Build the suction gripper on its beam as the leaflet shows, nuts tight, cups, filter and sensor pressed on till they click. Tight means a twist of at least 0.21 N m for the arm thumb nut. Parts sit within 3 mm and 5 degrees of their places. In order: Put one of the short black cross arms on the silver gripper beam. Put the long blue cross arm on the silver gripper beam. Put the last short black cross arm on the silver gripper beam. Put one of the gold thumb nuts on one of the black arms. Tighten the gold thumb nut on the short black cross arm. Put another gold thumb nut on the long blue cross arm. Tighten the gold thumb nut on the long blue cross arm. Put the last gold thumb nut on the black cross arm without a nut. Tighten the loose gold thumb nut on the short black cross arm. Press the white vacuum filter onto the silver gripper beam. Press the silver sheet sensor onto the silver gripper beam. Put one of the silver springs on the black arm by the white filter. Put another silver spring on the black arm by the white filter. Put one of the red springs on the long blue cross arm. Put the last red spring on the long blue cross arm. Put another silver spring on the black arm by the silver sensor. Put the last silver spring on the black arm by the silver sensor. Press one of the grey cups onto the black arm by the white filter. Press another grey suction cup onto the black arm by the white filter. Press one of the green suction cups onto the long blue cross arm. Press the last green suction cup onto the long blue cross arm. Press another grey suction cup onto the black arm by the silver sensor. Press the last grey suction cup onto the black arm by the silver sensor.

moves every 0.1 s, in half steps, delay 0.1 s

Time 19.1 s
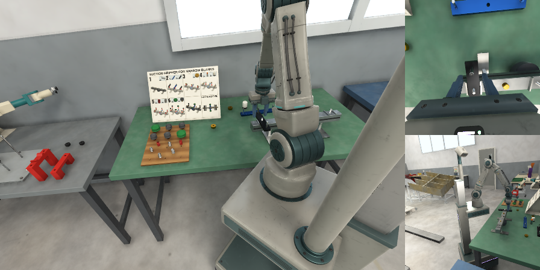C538 R556634447500600500599500510044e546509390

R510450525500522500500
R516468539500530500500
R521492551498538499500
R522508558500548500500
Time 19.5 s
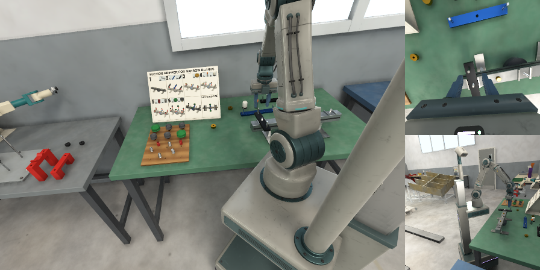C538 R558624451500600500600500498044e546507386

R524520564500556500500
R526526564500562500500
R524532564500566500500
R523536561502566501500
